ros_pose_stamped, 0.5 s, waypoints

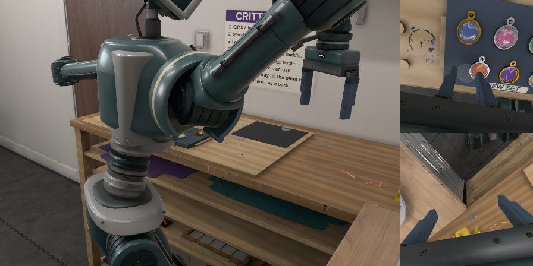R 325 -261 302, 0 0 -100, 0 100 0, 110. L 166 498 70, 0 1 -100, 41 -91 0, 33. Base. Camera -229 -824 500, 40 85 -34, 91 -42 2
right_pose: {position: {x: 0.3246, y: -0.2607, z: 0.3016}, orientation: {x: 0.000, y: 1.000, z: 0.000, w: 0.000}}
right_gripper: {position: 0.1100}
left_pose: {position: {x: 0.1660, y: 0.4977, z: 0.0697}, orientation: {x: -0.978, y: -0.208, z: -0.001, w: 0.003}}
left_gripper: {position: 0.0333}
base: {forward: 0.0000, left: 0.0000, turn_left: 0.000}

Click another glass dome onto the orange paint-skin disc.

right_pose: {position: {x: 0.3246, y: -0.2607, z: 0.3020}, orientation: {x: 0.000, y: 1.000, z: 0.000, w: 0.000}}
left_pose: {position: {x: 0.1771, y: 0.4731, z: 0.0660}, orientation: {x: -0.978, y: -0.208, z: -0.001, w: -0.001}}
left_gripper: {position: 0.0229}
base: {forward: -0.0001, left: 0.0001, turn_left: 0.000}
